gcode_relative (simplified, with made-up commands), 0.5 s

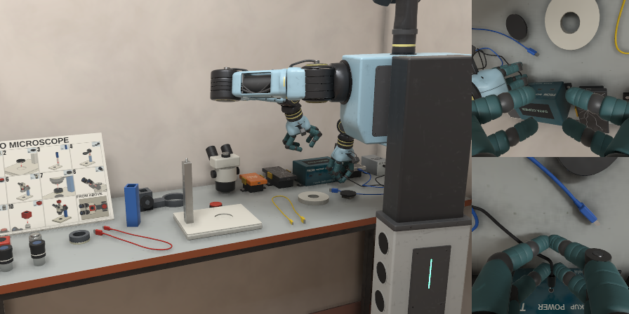R 515 -16 43, 21 5 -98, -22 98 0, 0, tips 18 -7 130, 19 4 131, -19 10 130, -19 -6 130. L 456 139 180, 20 -37 -91, 10 93 -36, 26, tips 19 21 108, 19 -21 109, -19 -20 109, -19 20 109. Base. Camera -1223 687 607, 95 -17 -25, -17 -98 -1

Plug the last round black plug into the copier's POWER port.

T1 G91 G1 X7.7 Y1.5 Z-2.4 A0.3 B-0.3 C0.4 S0.0
